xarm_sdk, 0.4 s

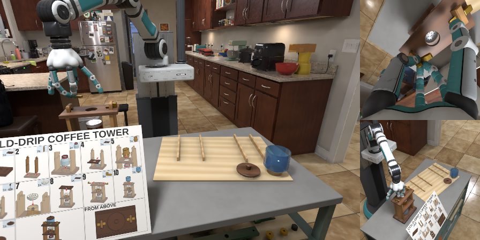R 608 -357 327, -1 0 -100, 98 -18 -2, 8, tips 0 -12 145, 90 -29 145, 7 10 146, -7 10 146, -89 -29 145. Base. Camera 1380 -133 502, -91 19 -37, 21 98 -2
arm.set_servo_cartesian([608.4, -356.9, 327.3, -179.1, -0.1, 79.4])
arm.set_gripper_position(44)
arm.move_thumb(0.0, -11.6, 145.4)
arm.move_index(89.5, -28.6, 145.1)
arm.move_middle(7.4, 10.2, 145.6)
arm.move_ring(-6.9, 9.8, 145.6)
arm.move_little(-88.6, -29.0, 145.4)
base.move(0.0, 0.0, 0.0)

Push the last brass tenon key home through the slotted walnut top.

arm.set_servo_cartesian([602.5, -425.4, 313.8, -179.3, 0.4, 89.4])
arm.set_gripper_position(0)
arm.move_thumb(0.0, 9.7, 130.2)
arm.move_index(89.5, -28.5, 145.2)
arm.move_middle(-0.3, -8.2, 133.1)
arm.move_ring(1.4, -6.5, 134.3)
arm.move_little(-89.3, -29.3, 144.9)
